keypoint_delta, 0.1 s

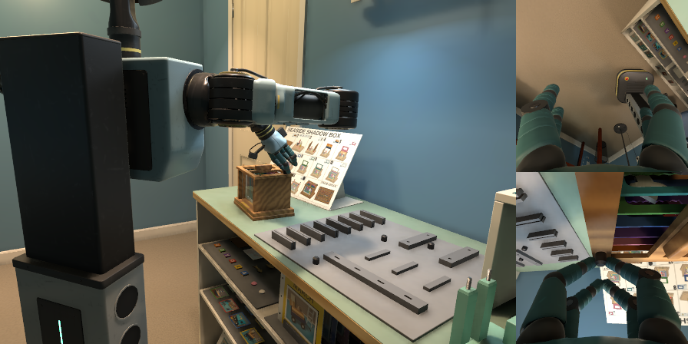R 108 212 1073, 57 79 23, -37 0 93, 10, tips 18 -14 130, 19 11 129, -19 6 131, -19 -4 131. L -560 71 1184, 0 100 0, 94 0 -34, 112, tips 19 66 131, 19 -66 131, -19 -66 131, -19 66 131. Base. Camera 1203, 0 21 98, 100 -2 0

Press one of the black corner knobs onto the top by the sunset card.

R499497499497499508504499491t500510496i500485494m500483491r500518490 L500500500 B500500500
